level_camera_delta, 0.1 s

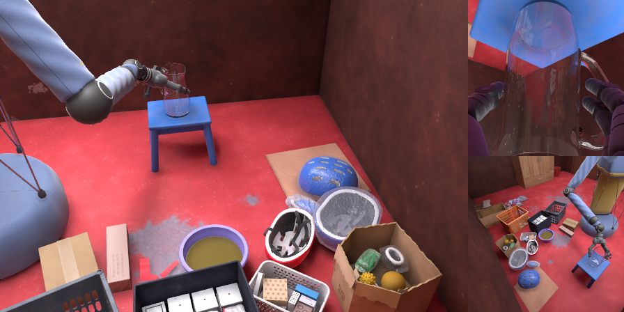R -265 927 1659, 47 62 63, -79 -2 61, 120, tips 0 -73 176, 15 69 179, -15 70 178. Camera 1293, -1 62 79, 100 1 0

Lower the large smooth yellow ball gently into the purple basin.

R500500500500500500499t500501500i500500500m500501500
